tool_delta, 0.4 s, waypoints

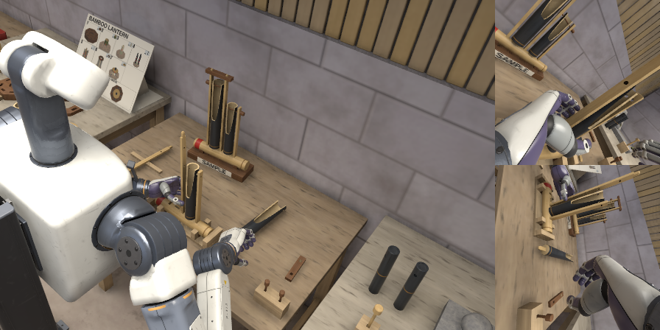R 85 956 738, 57 80 20, -15 -14 98, 29, tips 15 25 125, 21 69 125, 4 69 126, -12 70 122, -28 71 109. L -88 993 984, 79 0 -61, -61 0 -79, 58, tips 15 -10 124, 21 -84 125, 4 -84 125, -12 -84 122, -27 -86 109. Base. Camera 1133, 7 65 76, 99 -10 0

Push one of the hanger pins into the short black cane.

R448451545518545523500t500500500i500499500m500500500l500500500 L500500506500500500499t500500500i500500500m500500500r500500500l500500500 B500500500
